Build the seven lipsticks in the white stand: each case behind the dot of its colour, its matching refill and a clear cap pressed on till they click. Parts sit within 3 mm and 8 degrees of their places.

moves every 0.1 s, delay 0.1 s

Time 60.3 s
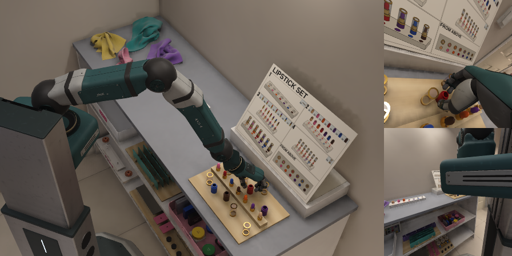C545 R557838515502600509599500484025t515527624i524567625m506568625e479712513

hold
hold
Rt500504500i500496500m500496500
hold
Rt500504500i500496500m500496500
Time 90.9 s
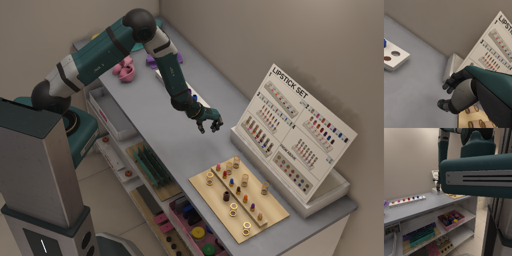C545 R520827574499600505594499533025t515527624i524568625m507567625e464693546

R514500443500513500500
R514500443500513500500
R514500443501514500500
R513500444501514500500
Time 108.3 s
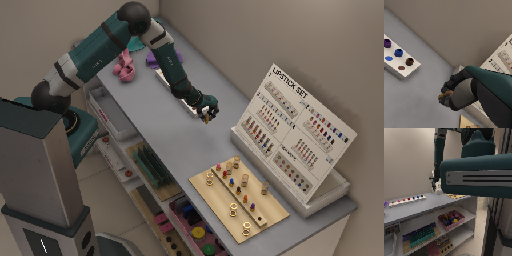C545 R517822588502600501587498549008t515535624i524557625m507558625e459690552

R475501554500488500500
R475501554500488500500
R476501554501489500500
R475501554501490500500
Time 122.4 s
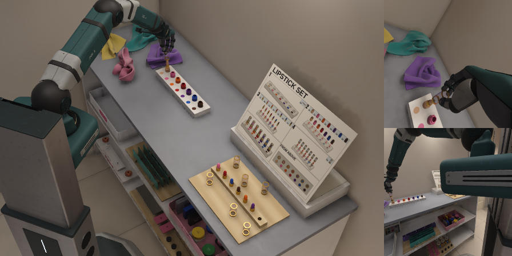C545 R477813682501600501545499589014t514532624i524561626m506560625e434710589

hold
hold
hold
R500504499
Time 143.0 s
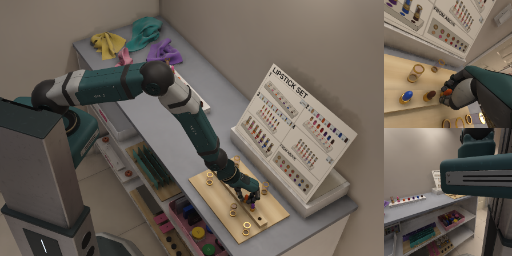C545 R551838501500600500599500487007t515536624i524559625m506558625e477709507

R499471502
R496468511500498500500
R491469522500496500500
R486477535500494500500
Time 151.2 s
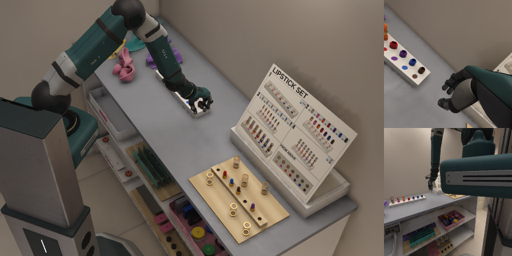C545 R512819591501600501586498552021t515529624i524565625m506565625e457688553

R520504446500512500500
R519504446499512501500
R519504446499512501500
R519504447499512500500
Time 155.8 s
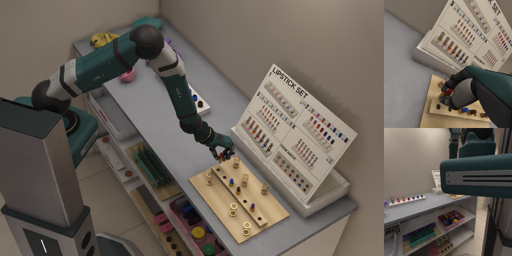C545 R529829544500600500598500517008t515537624i524559625m506560625e470695530

R482497553501489499500
R482497553501489500500
R482497554500488500500
R482498554500488500500
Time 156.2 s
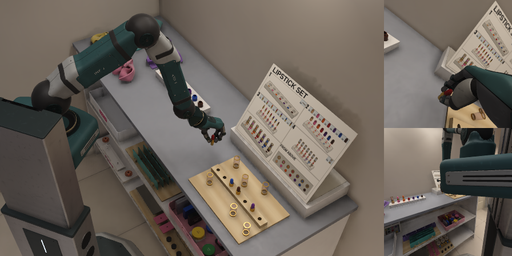C545 R522828566501600500594499534008t515537624i524559625m506560625e466694542

R482498554501489500500
R482497554501489500500
R482497553501489500500
R482497553501489500500
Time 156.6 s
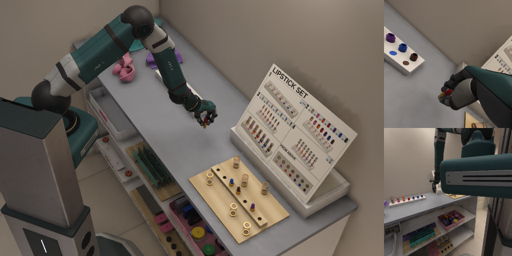C545 R515827587501600500587499549008t515537624i524559625m506560625e462694553

R481498553501489500500
R481497553501490499500
R481497553501490500500
R482497553501490500500
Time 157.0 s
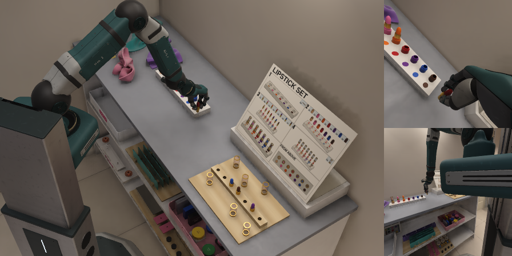C545 R509826609502600501578498562008t515537624i524559625m506560625e456696563

R482498553500490500500m499492496
R481498552501491500500
R481497552501491500500
R481497553501492499500
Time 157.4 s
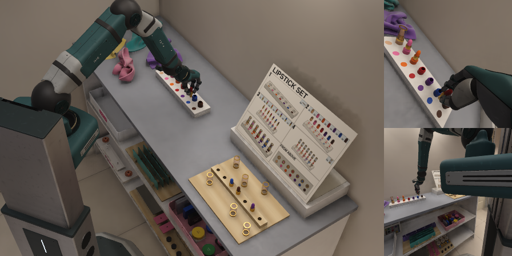C545 R502825631502600502569498572007t515537624i524559625m506559624e451700572

R483499547501493500500
R487500537501494500500
R491503524m500493497
R495505511
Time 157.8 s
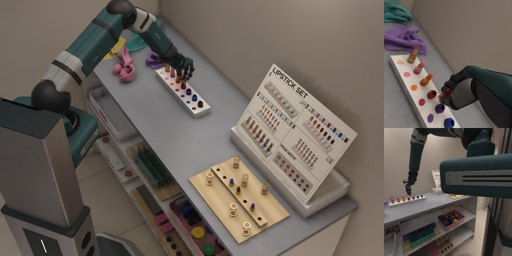C545 R496825650502600502561497579007t515537624i524559625m506559624e446705579

R498505503
R500503500
R500502500
hold
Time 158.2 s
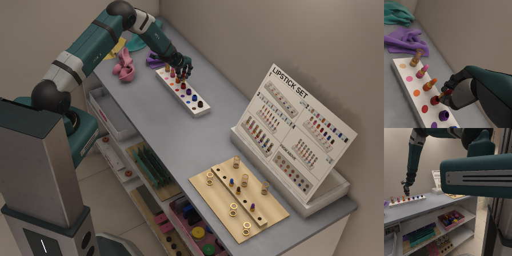C545 R495827653502600503560497580007t515537624i524559625m506559624e446707581

hold
hold
R499502499501500500500
R499504498502501500500
R499506498
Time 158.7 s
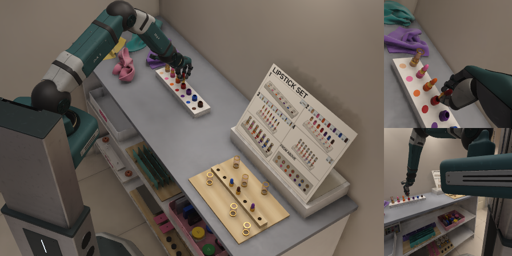C545 R495827653502600503560496580007t515537624i524559625m506559624e446708581

R500507499
R500505500
R500502500
hold
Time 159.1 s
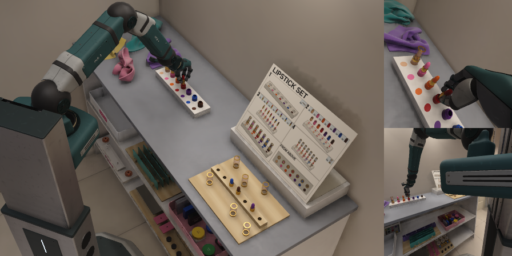C545 R494830652502600505561495579007t515537624i524559625m506559624e446709581

hold
R500504500t502520493i498488496m500490496
R500508500t503523491i498487495m500489495
R500510500i497487495
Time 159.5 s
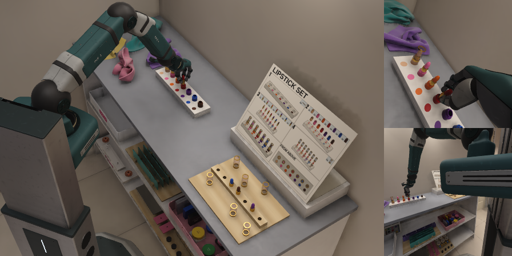C545 R494830652502600505561495579007t515537624i524559625m506559624e446710582

R500510500i497487495m500488495
R500510500
R499512499
R499512499499500501500
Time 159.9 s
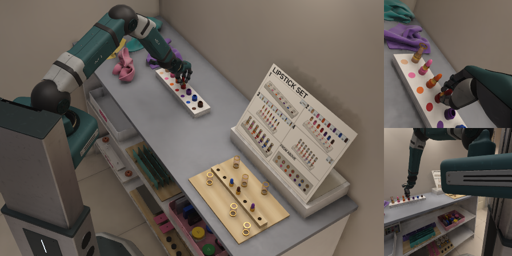C545 R495833652503600505561494579006t515537624i524558625m507559625e447712582

Rt503525489m499489495
hold
hold
R499505499t501512496i498494498m500494498
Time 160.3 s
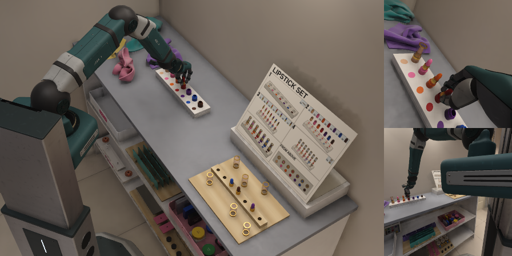C545 R495833653503600505561494579006t515538624i525558625m506559625e447713582

R499501499t500499500i500499500m501500500
R499499499t500497500i500502500m500502500
R499497499t500496500i500504500m500504500
R499492500t500496500i500504500m500504500
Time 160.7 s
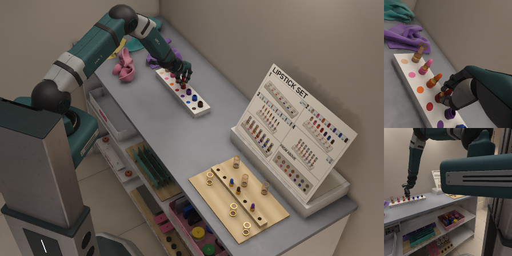C545 R494833652502600504561495579010t515535624i525560626m507560625e447712582

R500485501m500503500
R500475500t500497500i500502500m500501500
R502468496500501500500i499501500
R508468482500503500500
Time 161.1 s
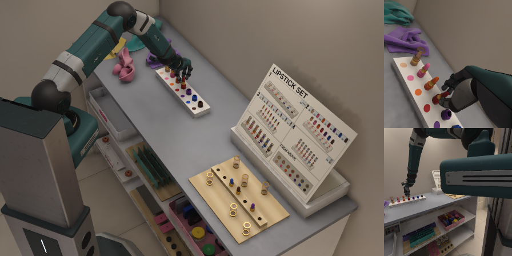C545 R494827652502600504561495579018t515531624i525564626m506564625e446707581

R514474465499506500500
R519484454499508501500
R521493449499509500500t500499500
R522500447499509500500
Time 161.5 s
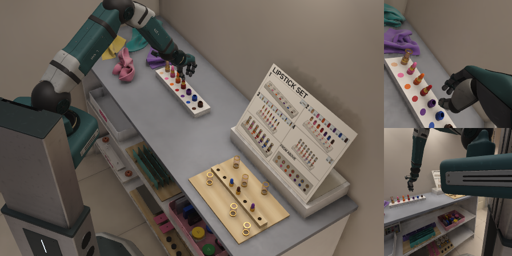C545 R499816640502600504567495574019t515530624i524564626m506564625e446695573

R522503447499509500500
R522504447499510500500
R523504447499510500500
R523505446499511501500
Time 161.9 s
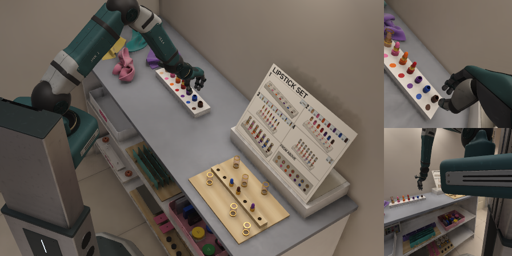C545 R507816618502600504576496565020t515529624i524564626m506564625e451691564

R523504446499511501500
R523504446499511500500
R523504446499511500500
R522505446499511500500
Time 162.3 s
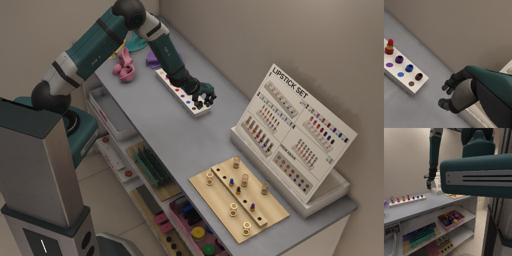C545 R516818596502600503585497552020t515529624i524564626m506564625e457689554

R522505445499511500500
R522504446499511500500
R523504446499512500500
R522504445500512500500
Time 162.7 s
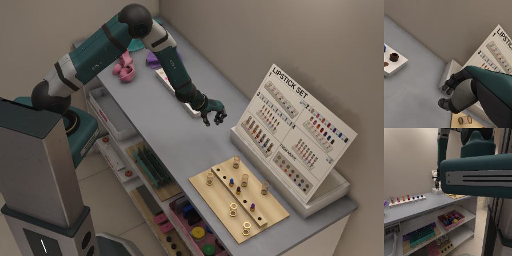C545 R524820577502600502592497539020t515529624i524564626m506564625e462689544

R522504445499512500500
R522504446499511500500
R522504446499511500500
R522504445499511500500
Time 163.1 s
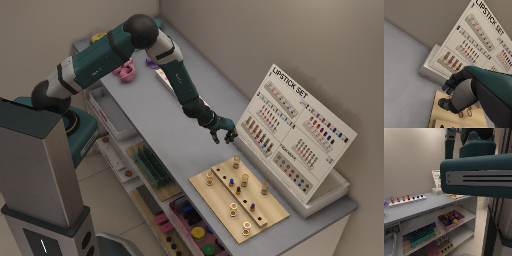C545 R532821555502600501597498523020t515529624i524564626m506564625e467691533

R522503445499511500500
R521504445500511501500
R521504445500511500500
R522504445499510500500
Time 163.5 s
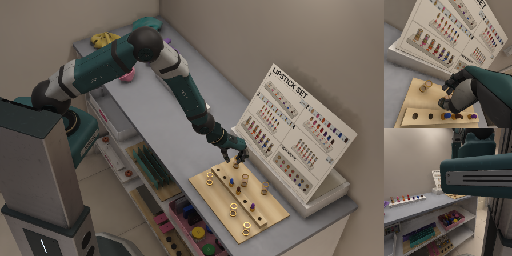C545 R542823530501600501600499505020t515529624i524564626m506564625e471694522

R522504445499509500500
R521504446499509500500
R520503448500509500500
R517503455500508500500
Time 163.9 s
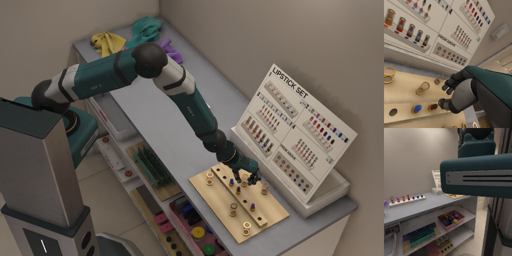C545 R551825508500600500600500491020t515529624i524564626m506564625e473699511

R513504464500506500500
R508505478
R503506489
R501504496
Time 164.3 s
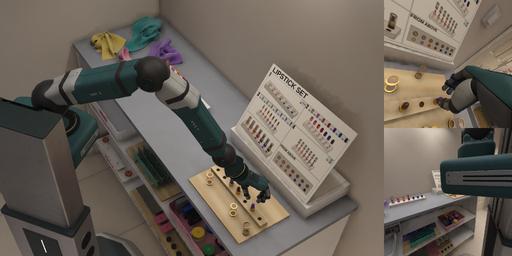C545 R556827493500600500598500483020t515529624i524564626m506564625e475704504

R500503498500500500500
hold
hold
hold
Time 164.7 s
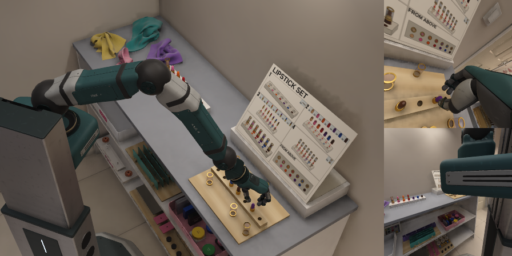C545 R557828492500600500598500482020t515529624i524564626m506564625e475706503

R499508500
R499517499
R500522499
R500520500
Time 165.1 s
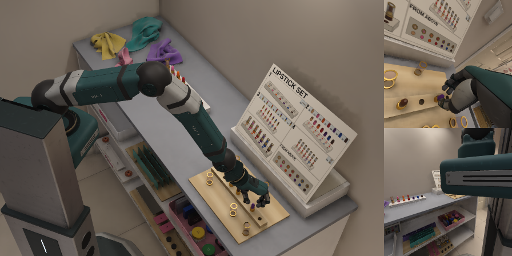C545 R556832492500600500598500482020t515529624i524564626m506564625e476708503

R499514500
R500508500
hold
R500501500
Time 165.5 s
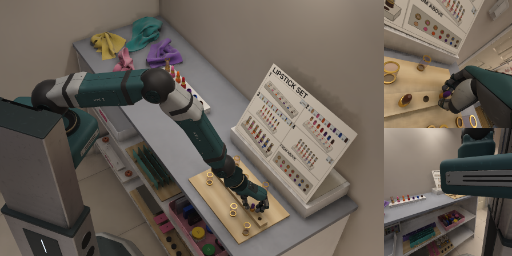C545 R556838492500600500598500482020t515529624i524564626m506564625e478713503

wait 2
R500500500t500504500i500494499m500496500
hold
Ri500495500m500496500
Rt500503500i500496500m500495500
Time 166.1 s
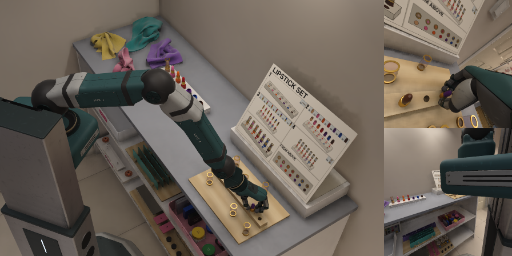C545 R556838492500600500598500482014t515532624i524560625m506561625e478713503

Rt500498500i500501500
Rm500495500
Rt501506499i499497499m500499499
Rt501511498i499494499m500497498
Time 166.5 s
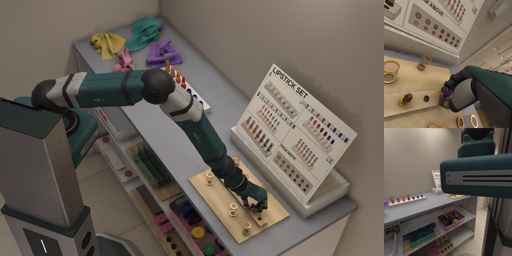C545 R556838492500600500598500482012t515531624i524559625m507557625e478713503

R500497500t501508498i499495499m500499498
R500491500t501507498m499497498
R500483501t501508497i499494498m499496498
R499475503t501509497
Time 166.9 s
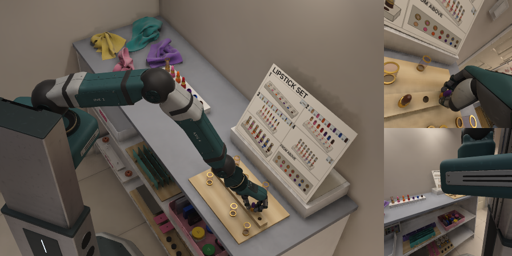C545 R557837492500600500598500482009t515533624i524558625m506557624e478712503

R495474514500498500500t501510497i499493498
R488480529500495500500m500496499
R483488543500493500500t501510497
R481494550500491500500t501511497m500496498
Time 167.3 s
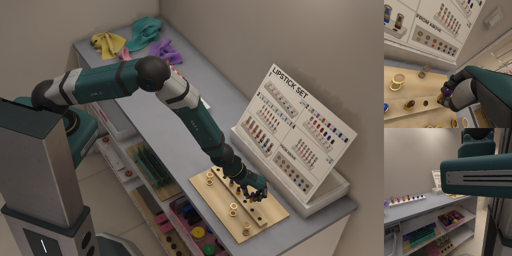C545 R554827498500600500599500486008t515534624i524557625m506556624e475703506

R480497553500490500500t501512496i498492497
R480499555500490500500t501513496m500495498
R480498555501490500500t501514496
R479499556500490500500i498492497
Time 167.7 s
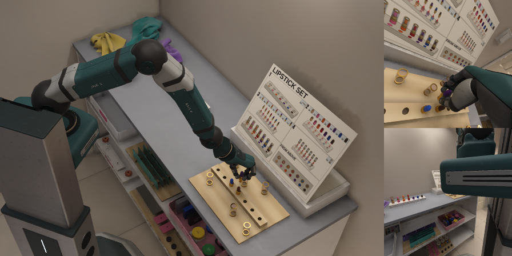C545 R546826519501600499600499499008t515534624i524557625m506556624e473697516

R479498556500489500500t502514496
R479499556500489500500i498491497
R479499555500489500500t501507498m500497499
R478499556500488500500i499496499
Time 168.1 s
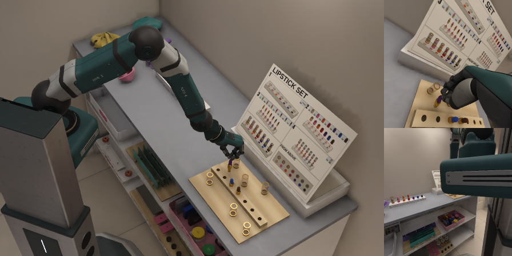C545 R538825542501600500599499515000t515543621i523552624m506553623e470694528

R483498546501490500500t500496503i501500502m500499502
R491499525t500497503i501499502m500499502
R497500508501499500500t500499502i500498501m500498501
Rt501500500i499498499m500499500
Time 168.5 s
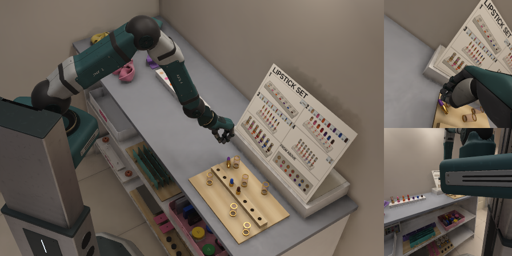C545 R532824559502600500596498527000t515541624i524552626m506552625e467693537

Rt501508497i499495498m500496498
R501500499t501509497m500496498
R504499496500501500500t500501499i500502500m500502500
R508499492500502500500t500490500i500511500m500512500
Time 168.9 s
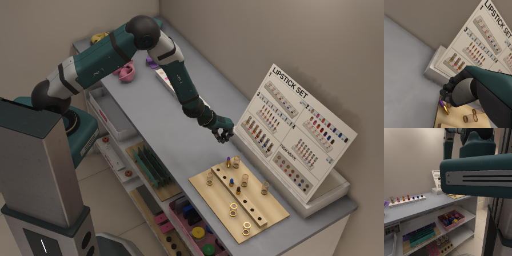C545 R532825559502600500596498527000t516542624i524550625m506550625e467693537

R513500488500503501500t499484501i500515501m501516501
R517502483500504501500i500514500m500513500
R522504478500505501500
R524505476500506500500t500497500
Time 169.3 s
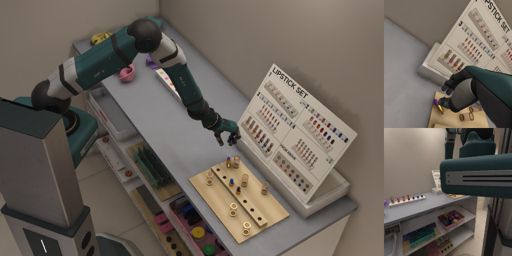C545 R537825554501600500597499523020t515529624i524564626m507565625e469695534

R522505479500505500500i500501500
R516505484500503500500
R508506491
R503505496500501500500
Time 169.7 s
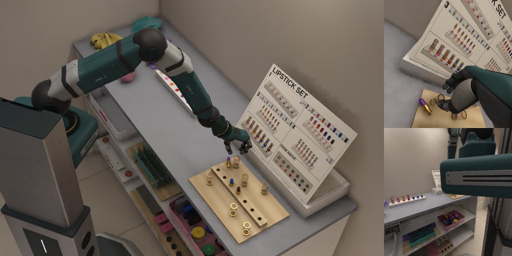C545 R545827546500600500599500516026t515527624i524568625m506567625e472699530

R501503498
hold
hold
R500500500
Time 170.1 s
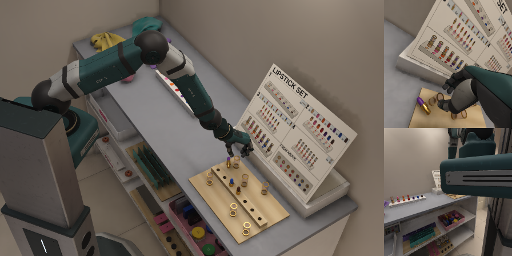C545 R546828545500600500599500516026t515527624i524568625m506567625e473700529

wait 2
R501506500
R501512501
R501514501
R500513500
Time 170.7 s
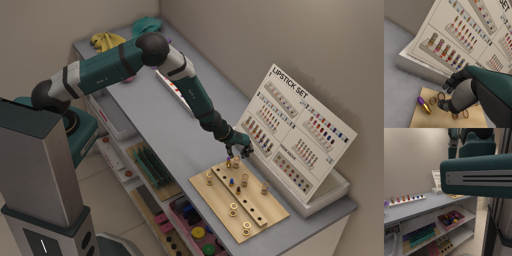C545 R546831545500600500599500516026t515527624i524568625m506567625e474702530

R500509500
R500506500
hold
hold
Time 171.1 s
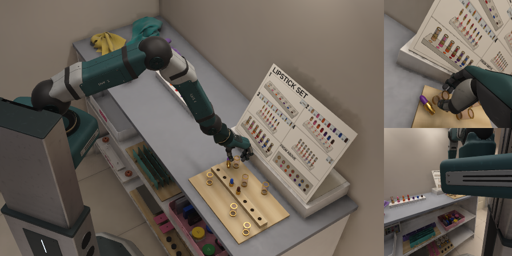C545 R546835545500600500599500516026t515527624i524568625m506567625e476706530

hold
Rt500505500i500495500m500496500
R499499500
R499493500t500505500i500494500m500496500
R499486501t501500500i500494500m500496500
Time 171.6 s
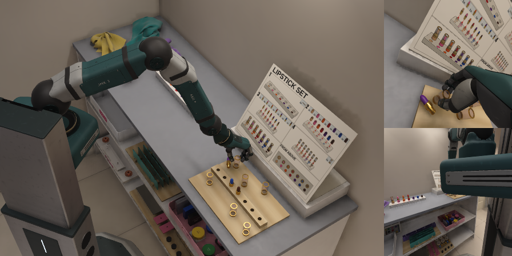C545 R546835545500600500599500516019t515530625i524564626m506564625e476706530

R496480508500498500500t500502499i500499499m499500500
R491477518500496500500t501510497i499497498m500498499
R483480532500493500500t502519494i498494497m500495497
R478485544500491500500t502521493i498490497m500491496
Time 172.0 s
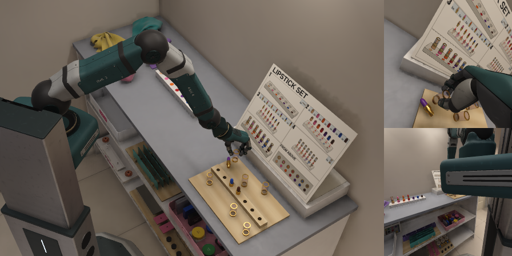C545 R545828548500600500598500518017t515530624i524562625m506563625e473699531

R475490550500489500500
R474493552500489500500i498489497
R473494552500489501500
R473493553500489500500
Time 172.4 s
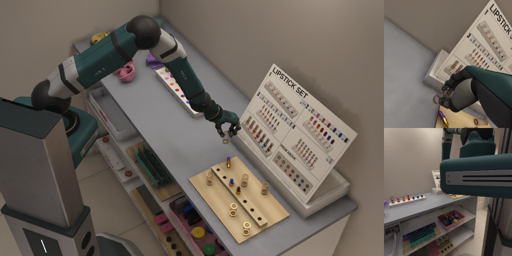C545 R535823568501600500595499532014t515533624i524562625m506562624e467694541

R473494553501489500500
R472494552501489500500
R473493552500489500500
R473493552500489500500
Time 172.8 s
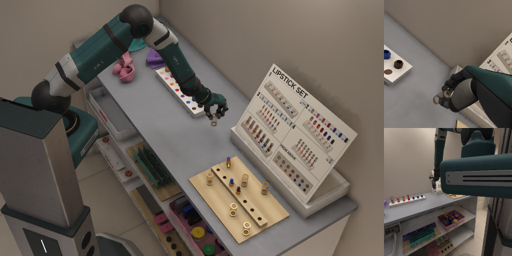C545 R524820589501600500588499547014t515533624i524562625m506562624e461692551

R473494553500489500500
R473494553500489500500
R472494553501490500500
R472493552501490500500
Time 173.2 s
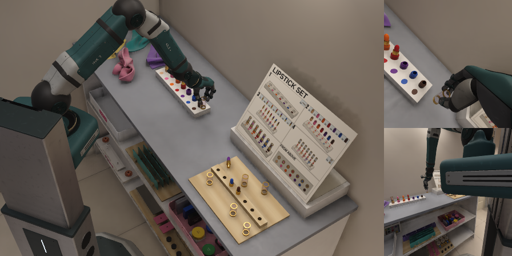C545 R514817610501600500579499561014t515533624i524562625m506562624e455691560

R472493552500490500500
R472493552500490500500t500518494
R472494552500490500500
R472494552501490500500
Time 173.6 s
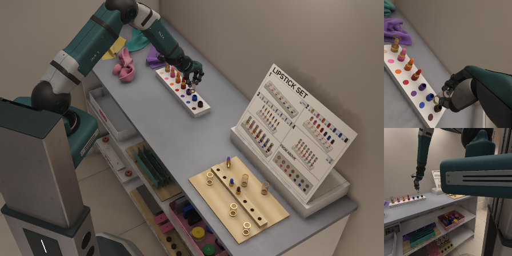C545 R503815632501600500569499572015t515533624i524562625m506562624e448693569

R472494552501491500500
R472493552501491500500
R473494551500491500500
R473494550501492500500
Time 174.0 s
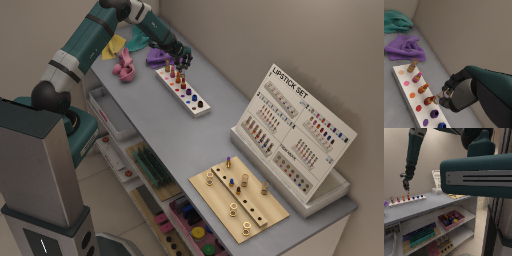C545 R493812653501600501559499581014t514532624i523562625m506562624e442697577

R477499542501494500500
R482503532501495500500
R490507518
R496509507
